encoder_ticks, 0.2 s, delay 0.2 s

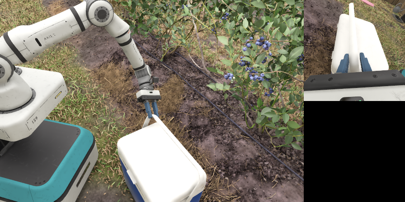R joints -43 68 89 -65 65 128, 566 219 409, 42 -74 -53, -65 -65 39, 28. Torso joints 171. Camera 741 -484 1119, -19 74 -65, 97 25 0
1559,2824,3064,1304,2792,3509,28,171

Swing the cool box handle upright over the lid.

1620,2672,3302,1214,2527,3739,28,171
